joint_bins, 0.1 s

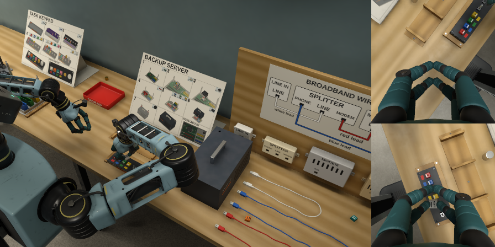R joints 100 34 -110 111 -90 51 -84, 446 -14 891, 14 37 -92, 94 -34 0, 0, tips 19 -6 130, 19 7 130, -19 14 131, -19 -14 131. L joints 111 68 -122 121 -88 52 -94, 454 202 901, 23 -31 -92, -81 -58 0, 0, tips 19 7 130, 19 -7 130, -19 -7 131, -19 7 130. Torso joints 662. Base. Camera -162 -695 1872, 61 40 -69, 54 -84 0

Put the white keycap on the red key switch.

123 116 131 115 134 131 112 1 128 128 128 128 128 128 128 128 128 128 128 128 128 128 128 128 128 128 128 0 128 128 128 128 128 128 128 128 128 128 128 128 128 128 128 128
